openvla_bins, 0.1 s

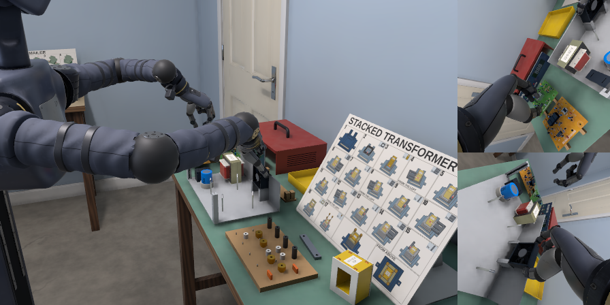R 89 46 1182, 50 71 49, -33 -37 87, 36, tips 15 12 124, 15 81 125, 6 45 62, -10 43 56, -22 42 51. L -95 -96 1395, 0 78 62, -100 5 -6, 17, tips 15 -31 124, 24 -63 126, 6 -62 125, -10 -40 66, -21 -39 60. Base. Camera 1397, -2 -93 -37

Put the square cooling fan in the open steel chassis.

128 128 128 127 128 127 56 128 128 128 128 128 128 128 128 128 128 128 128 128 128 128 128 128 128 128 128 128 43 128 128 128 128 128 128 128 128 128 128 128 128 128 128 128 128 128 128
